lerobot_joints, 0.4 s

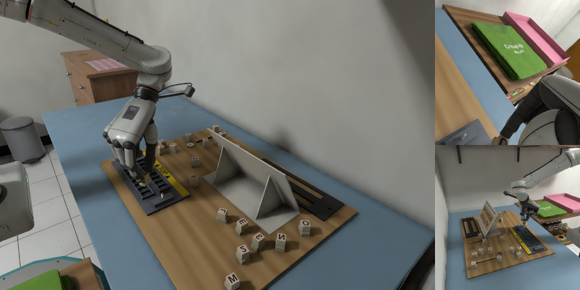R joints 15 19 101 -59 106 111, 466 -223 99, 1 -2 -100, -88 -48 0, 6, tips 21 46 176, 22 84 178, 10 64 89, -15 61 80, -31 59 73. Torso joints 424. Base. Camera 295 -806 511, 51 71 -49, 81 -58 0
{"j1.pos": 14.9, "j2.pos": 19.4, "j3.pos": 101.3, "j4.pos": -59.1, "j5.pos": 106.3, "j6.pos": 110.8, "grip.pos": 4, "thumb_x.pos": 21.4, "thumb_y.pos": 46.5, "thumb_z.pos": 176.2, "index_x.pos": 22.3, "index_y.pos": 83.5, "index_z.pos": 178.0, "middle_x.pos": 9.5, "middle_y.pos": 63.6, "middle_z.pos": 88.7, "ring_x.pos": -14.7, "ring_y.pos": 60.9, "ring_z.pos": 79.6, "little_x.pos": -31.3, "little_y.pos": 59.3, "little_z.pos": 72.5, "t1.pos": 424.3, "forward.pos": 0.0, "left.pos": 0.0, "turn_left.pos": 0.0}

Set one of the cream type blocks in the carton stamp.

{"j1.pos": 13.4, "j2.pos": 22.8, "j3.pos": 96.8, "j4.pos": -50.4, "j5.pos": 118.2, "j6.pos": 124.7, "grip.pos": 0, "thumb_x.pos": 22.4, "thumb_y.pos": 58.0, "thumb_z.pos": 173.2, "index_x.pos": 23.7, "index_y.pos": 72.3, "index_z.pos": 174.6, "middle_x.pos": 9.4, "middle_y.pos": 63.5, "middle_z.pos": 88.6, "ring_x.pos": -15.0, "ring_y.pos": 61.4, "ring_z.pos": 79.2, "little_x.pos": -30.6, "little_y.pos": 59.3, "little_z.pos": 72.6, "t1.pos": 424.3, "forward.pos": 0.0, "left.pos": 0.0, "turn_left.pos": 0.0}
